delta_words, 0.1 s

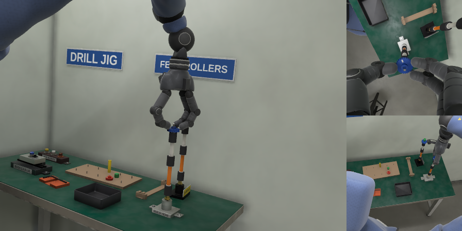R 16 173 1001, 0 100 0, 81 0 59, 25, tips 0 -25 159, 15 22 160, -15 23 161. Camera 441, 1 13 99, 100 -9 0

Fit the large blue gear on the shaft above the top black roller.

R left 2 up 14 away 3 ccw 1 open 8t500495500i500505500m500505500
